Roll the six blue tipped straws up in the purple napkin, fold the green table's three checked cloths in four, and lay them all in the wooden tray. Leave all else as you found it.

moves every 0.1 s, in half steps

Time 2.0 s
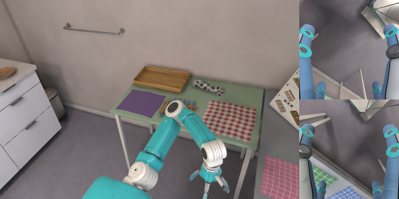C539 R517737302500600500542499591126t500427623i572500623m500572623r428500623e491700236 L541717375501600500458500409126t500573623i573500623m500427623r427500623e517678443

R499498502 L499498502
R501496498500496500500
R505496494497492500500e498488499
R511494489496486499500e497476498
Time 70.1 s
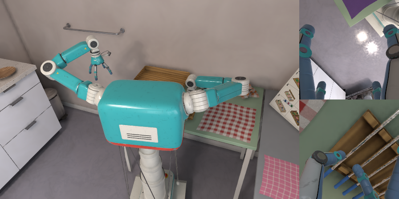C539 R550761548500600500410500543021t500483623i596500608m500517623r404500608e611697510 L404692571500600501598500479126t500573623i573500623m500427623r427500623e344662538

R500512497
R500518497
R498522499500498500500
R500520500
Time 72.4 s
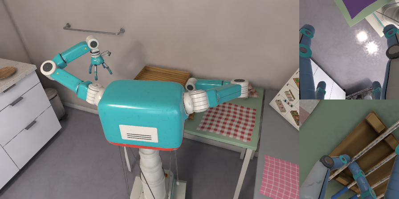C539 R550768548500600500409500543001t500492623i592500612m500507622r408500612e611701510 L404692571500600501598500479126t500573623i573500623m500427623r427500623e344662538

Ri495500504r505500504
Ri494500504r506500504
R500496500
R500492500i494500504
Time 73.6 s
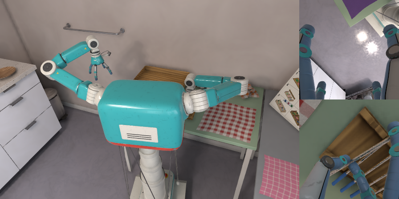C539 R548759548500600500409500543001t500493623i577500621m500508623r422500621e610697512 L404692571500600501598500479126t500573623i573500623m500427623r427500623e344662538

R492478504
R493482502
R496486499
R498492499
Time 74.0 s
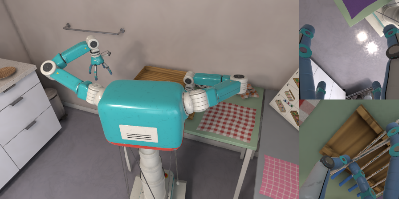C539 R547756549500600500409500542001t500493623i575500621m500508623r424500621e610696513 L404692571500600501598500479126t500573623i573500623m500427623r427500623e344662538

R500496500
Re498494503
hold
hold
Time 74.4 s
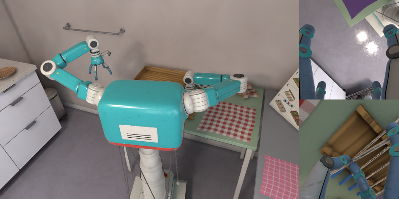C539 R547756549500600500409500542001t500493623i575500621m500508623r424500621e610695514 L404692571500600501598500479126t500573623i573500623m500427623r427500623e344662538

B500500501
B502500511
B505501527
R497498500 B506501538
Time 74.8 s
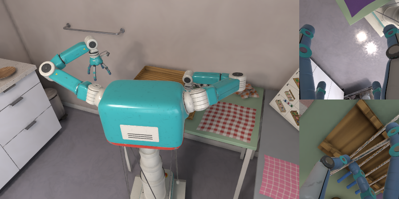C539 R544756553500600500408500539001t500493623i575500621m500508623r424500621e609695520 L401692568500600501598500483126t500573623i573500623m500427623r427500623e342662534

B506502537
L498498499 B505503526
hold
R502496497 L502496497
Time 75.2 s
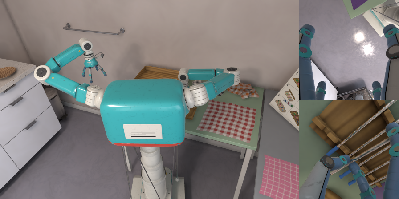C539 R539756560500600500405500532001t500493623i575500621m500508623r424500621e606695532 L395693565500600501600500490126t500573623i573500623m500427623r427500623e339662525

hold
hold
hold
R493498502500494500500 B500500500
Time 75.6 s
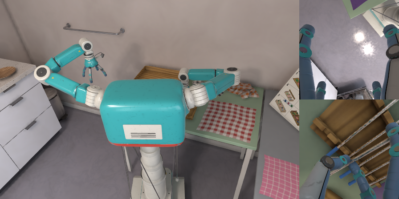C539 R539756560500600500405500532001t500493623i575500621m500508623r424500621e606695531 L396692564500600501600500490126t500573623i573500623m500427623r427500623e339662525

R482498507500488500500
R473496512500484500500
R467498517500478500500
R460498519500472500500
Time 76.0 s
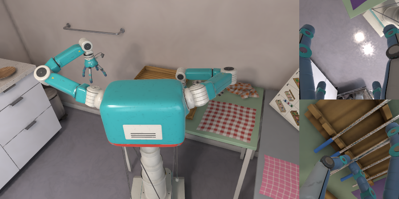C539 R535756562500600500402500522001t500493623i575500621m500508623r424500621e601696536 L396692564500600501600500490126t500573623i573500623m500427623r427500623e339662525

R456498521500470500500
R453496522500470500500
R454498520500470500500
R456498521502470501500
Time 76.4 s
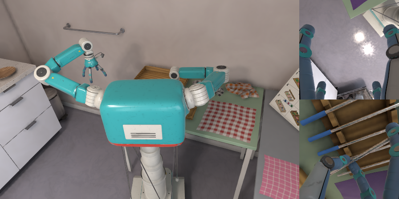C539 R524756567500600500400500496001t500493623i575500621m500508623r424500621e592697544 L396692564500600501600500490126t500573623i573500623m500427623r427500623e339662525

R456498521502470501500
R453498522500470500500
R453498522500470500500
R454496523500470500500
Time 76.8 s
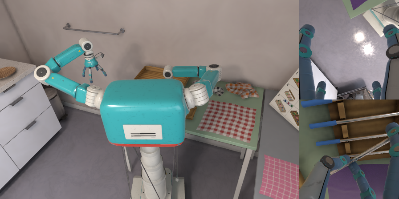C539 R514756573500600500404500474001t500493623i575500621m500508623r424500621e583698550 L396692564500600501600500490126t500573623i573500623m500427623r427500623e339662525

R456496521502468501500
R456498521502470501500
R454498523500470500500
R453498522500470500500
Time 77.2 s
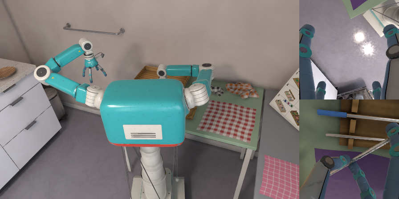C539 R505756577500600500411500454001t500493623i575500621m500508623r424500621e572697554 L396692564500600501600500490126t500573623i573500623m500427623r427500623e339662525

R454498520500470500500
R450500525502470501500
R447504530502470501500
R441508533501470498500
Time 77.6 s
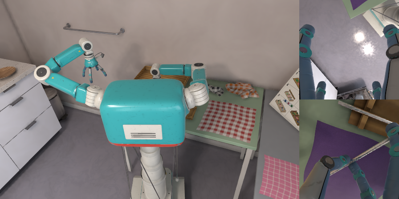C539 R493757584500600500426500433001t500493623i575500621m500508623r424500621e561697557 L396692564500600501600500490126t500573623i573500623m500427623r427500623e339662525

R439510536501470498500
R436512537502470501500
R437512535502470501500
R444510533502472501500
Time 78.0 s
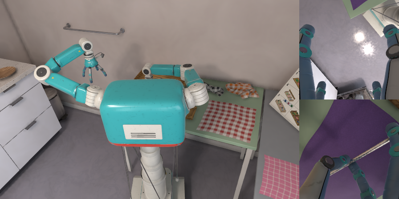C539 R479760592500600500443500417001t500493623i575500621m500508623r424500621e543698558 L396692564500600501600500490126t500573623i573500623m500427623r427500623e339662525

R448508531502474501500
R459506524500480500500
R471504515500486500500
R485500509
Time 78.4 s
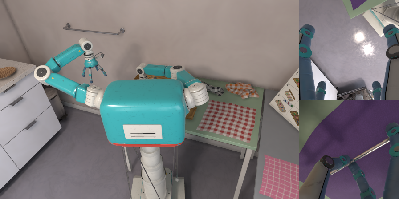C539 R470762598500600499457499410001t500493623i575500621m500508623r424500621e529699556 L396692564500600501600500490126t500573623i573500623m500427623r427500623e339662525

R496498502
hold
hold
R500500500502498501500
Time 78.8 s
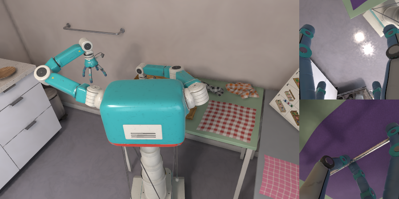C539 R470762599500600500458500409001t500493623i575500621m500508623r424500621e528699556 L396692564500600501600500490126t500573623i573500623m500427623r427500623e339662525

R500504500502496501500
R499508502501494498500
R496510502501492498500
R496512502500490500500
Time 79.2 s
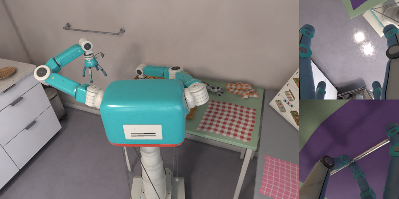C539 R469764599500600501462501408001t500493623i575500621m500508623r424500621e527700556 L396692564500600501600500490126t500573623i573500623m500427623r427500623e339662525

R498514503500490500500
R496512505500490500500
R496510502500490500500
R497508500500492500500
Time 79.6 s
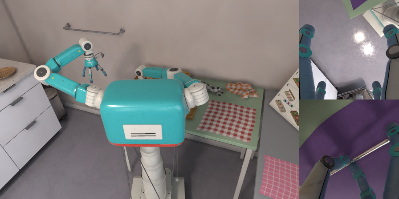C539 R468768600500600500469500405001t500493623i575500621m500508623r424500621e524701554 L396692564500600501600500490126t500573623i573500623m500427623r427500623e339662525

R499504502
hold
R498498499t500508495m500492496
hold
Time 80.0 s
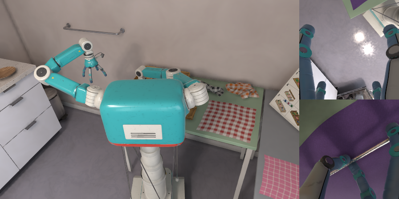C539 R468769601500600500471500404001t500493623i575500621m500508623r424500621e522702554 L396692564500600501600500490126t500573623i573500623m500427623r427500623e339662525

hold
hold
R501498498500498500500
hold
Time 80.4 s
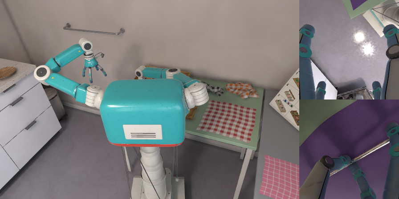C539 R468769601500600500471500404001t500494622i575500622m500508623r424500621e522702554 L396692564500600501600500490126t500573623i573500623m500427623r427500623e339662525

Rt500506497m500490495
R500498500
R500500500
R500502497
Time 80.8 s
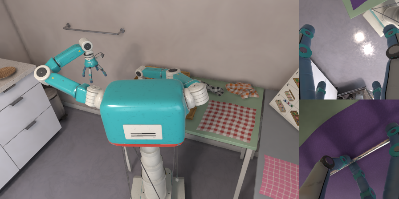C539 R468769601500600500472500404001t500493623i575500622m500508623r424500621e522702554 L396692564500600501600500490126t500573623i573500623m500427623r427500623e339662525

R500502497
R500502500
hold
R500500497
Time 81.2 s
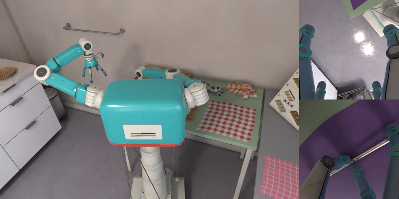C539 R468770601500600500471500404001t500493623i575500622m500508623r424500621e522702553 L396692564500600501600500490126t500573623i573500623m500427623r427500623e339662525

R500502497
R501502498
R500502500
R500502500m500489494
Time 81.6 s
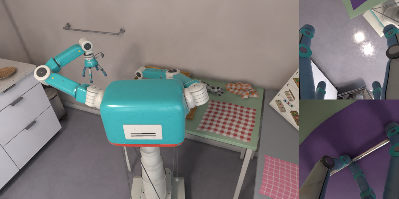C539 R468771601500600500472500404001t500493623i575500622m500508623r424500621e522703553 L396692564500600501600500490126t500573623i573500623m500427623r427500623e339662525

R501496498
hold
R500498500
hold
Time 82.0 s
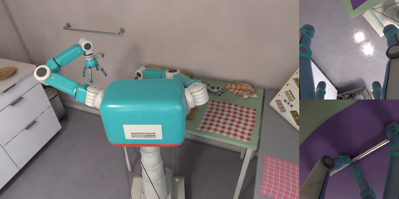C539 R468771601500600500471500404001t500493623i575500622m500508623r424500621e522703553 L396692564500600501600500490126t500573623i573500623m500427623r427500623e339662525

hold
hold
Ri501500500m500490495
Rt500502498i506500497m500495497r494500497
Rt500495499i515500491m500503499r486500492
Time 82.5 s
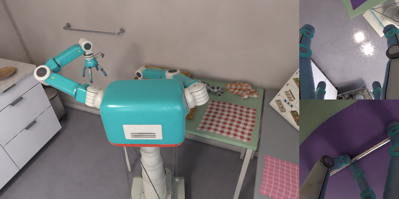C539 R468771601500600500472500404002t500492623i578500620m500508623r421500620e522703553 L396692564500600501600500490126t500573623i573500623m500427623r427500623e339662525

Rt500491500i515500491m500508500r481500488
Rt500491501i512500492m500509501r486500491
Rt500494501i507500495m500507501r492500494
Rt500498500i505500496
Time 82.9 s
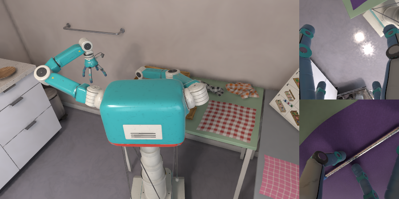C539 R468771601500600500472500404019t500483623i593500611m500516623r404500609e522703553 L396692564500600501600500490126t500573623i573500623m500427623r427500623e339662525

Ri504500497
hold
hold
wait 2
R500496497
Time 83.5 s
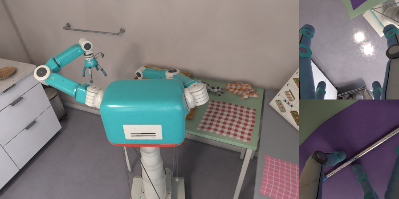C539 R468771601500600500472500404020t500483623i596500608m500516623r404500609e522703553 L396692564500600501600500490126t500573623i573500623m500427623r427500623e339662525

hold
hold
R501494498
R501482498
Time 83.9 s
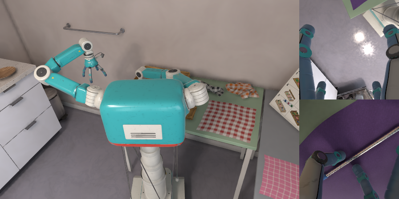C539 R468770600500600500472500404020t500483623i596500609m500517623r404500609e522703553 L396692564500600501600500490126t500573623i573500623m500427623r427500623e339662525

R501466498500502500500
R509458492500506500500
R519458485500512500500
R536466477500522500500
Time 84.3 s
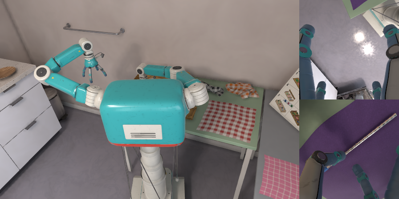C539 R471762598500600500465500406020t500483623i596500609m500517623r404500609e529699556 L396692564500600501600500490126t500573623i573500623m500427623r427500623e339662525

R549478467500530500500
R557486463500532500500
R557486463500534500500
R555486462498534499500
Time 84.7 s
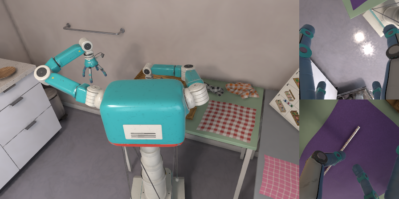C539 R483759591500600501443501418020t500483623i596500609m500517623r404500609e547699558 L396692564500600501600500490126t500573623i573500623m500427623r427500623e339662525

R555486462498534499500e570496498
R554486463500534500500e566494496
R554486463500532500500
R551490464498532499500
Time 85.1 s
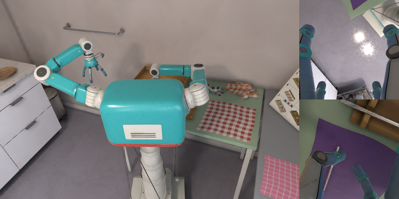C539 R495756582500600501424501435020t500483623i596500609m500517623r404500609e562699557 L396692564500600501600500490126t500573623i573500623m500427623r427500623e339662525

R550494465498534499500
R550496465499534502500
R550496465500534500500
R547498466498534499500
